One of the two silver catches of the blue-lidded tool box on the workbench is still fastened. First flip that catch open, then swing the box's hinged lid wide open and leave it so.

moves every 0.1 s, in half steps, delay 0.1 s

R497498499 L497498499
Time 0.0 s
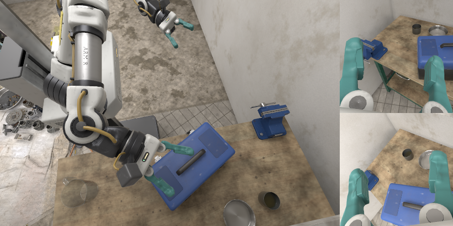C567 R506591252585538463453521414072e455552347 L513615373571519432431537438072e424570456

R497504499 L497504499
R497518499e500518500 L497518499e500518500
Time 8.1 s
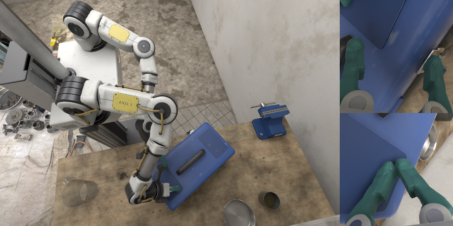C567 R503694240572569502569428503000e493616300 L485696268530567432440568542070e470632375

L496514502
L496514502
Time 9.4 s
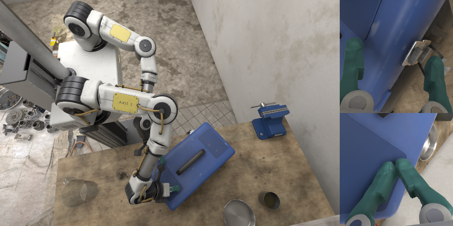C567 R503694240572570502569428503000e493616300 L482699271530568433440568542072e470634378

hold
hold
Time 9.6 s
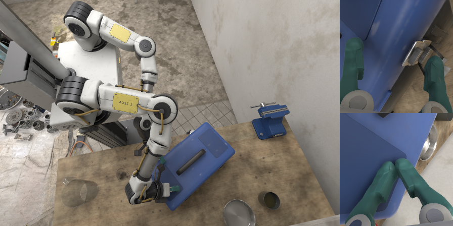C567 R503694240572570502569428503000e493616300 L482699271530568433440568542072e470634378

hold
R497520499 L493498499498514492500
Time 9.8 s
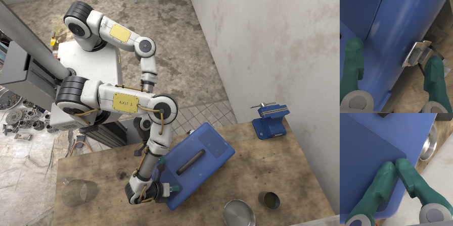C567 R503694240572569502569428503000e493616300 L482699271530568433440568542072e470634378

R499520498 L485496500498528486500
L480500505495536480500
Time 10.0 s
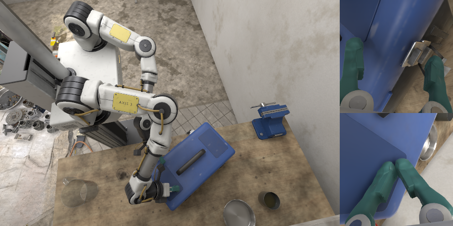C567 R503694240572569502569428503000e493616300 L481699271528566431444570545072e470634378

L479506507493538481500
R499516498 L476516509492538482500
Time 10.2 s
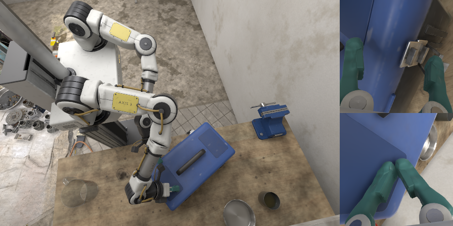C567 R503694240572569502569428503000e493616300 L479699272524563426455574549072e471633380

R499512498 L478522510491536480500
R499502498 L479528507489536481500
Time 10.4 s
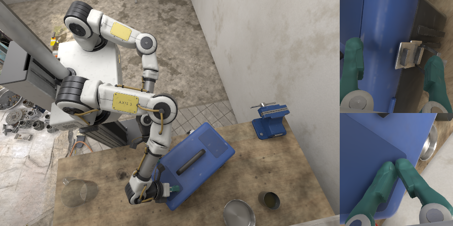C567 R503694240572570502570428503000e493616300 L477700273518560422466578552072e472633382

R497488499 L481528507487536482500
R497468499 L483528506488536484500
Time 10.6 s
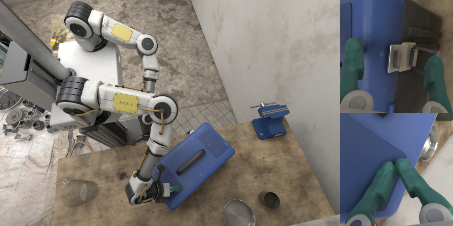C567 R503694240571570502570429502000e493615300 L475703274512556418478582553072e471636384

R498452501 L485526507488534484500
R497460503 L487518506492522488500
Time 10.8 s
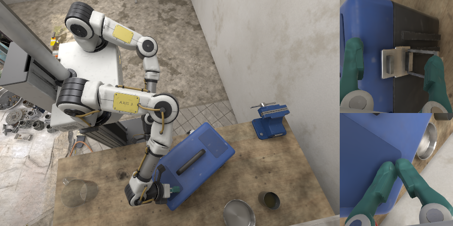C567 R504690240571571502571429502000e493614301 L474706274505552415489585551072e470640386

L494508505496510495500e497504497
R497494503 Le503490492
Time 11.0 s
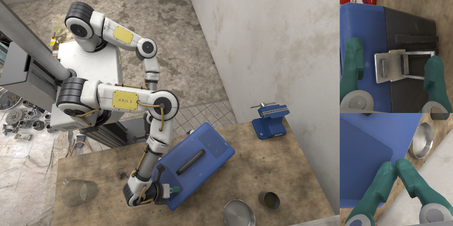C567 R503687240571571502571429502000e494611302 L473708274501550413496587550072e469642387

hold
Le504488489
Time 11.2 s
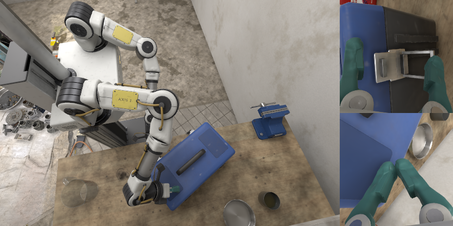C567 R503687240571571502571429502000e494611302 L473708274500549413495587549072e469641386

hold
Le507480486
